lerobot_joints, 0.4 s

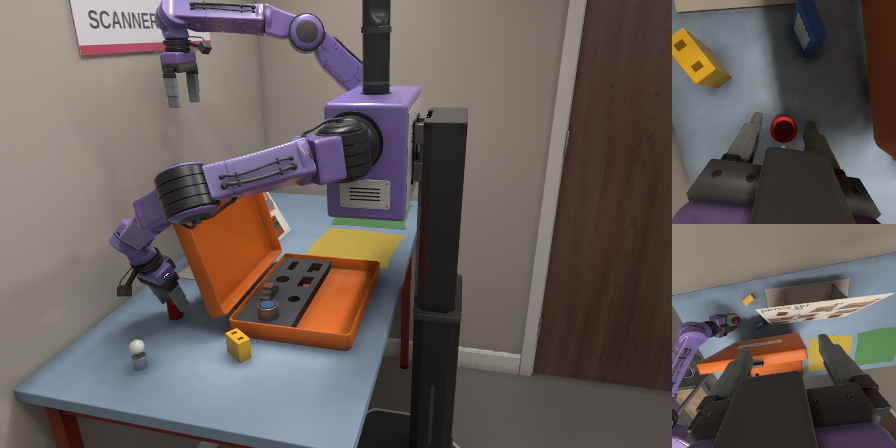R joints 142 -8 21 48 31 -115 59, 581 -83 1296, 0 0 -100, 0 -100 0, 94. L joints 83 41 65 78 -45 -66 -69, 522 192 846, -14 -34 -93, -93 36 1, 60. Torso joints 831. Base. Camera -137 1129 1453, 23 -90 -36, -97 -24 -2
{"right_j1.pos": 141.6, "right_j2.pos": -7.6, "right_j3.pos": 21.1, "right_j4.pos": 47.8, "right_j5.pos": 30.7, "right_j6.pos": -114.8, "right_j7.pos": 58.8, "right_grip.pos": 100, "left_j1.pos": 83.5, "left_j2.pos": 41.0, "left_j3.pos": 64.5, "left_j4.pos": 77.9, "left_j5.pos": -45.4, "left_j6.pos": -66.4, "left_j7.pos": -68.5, "left_grip.pos": 64, "t1.pos": 831.5, "forward.pos": 0.0, "left.pos": 0.0, "turn_left.pos": 0.0}

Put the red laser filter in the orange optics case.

{"right_j1.pos": 141.6, "right_j2.pos": -7.6, "right_j3.pos": 21.1, "right_j4.pos": 47.8, "right_j5.pos": 30.7, "right_j6.pos": -114.8, "right_j7.pos": 58.8, "right_grip.pos": 100, "left_j1.pos": 83.3, "left_j2.pos": 40.8, "left_j3.pos": 64.5, "left_j4.pos": 77.6, "left_j5.pos": -45.4, "left_j6.pos": -66.2, "left_j7.pos": -68.7, "left_grip.pos": 56, "t1.pos": 831.5, "forward.pos": 0.0, "left.pos": 0.0, "turn_left.pos": 0.0}
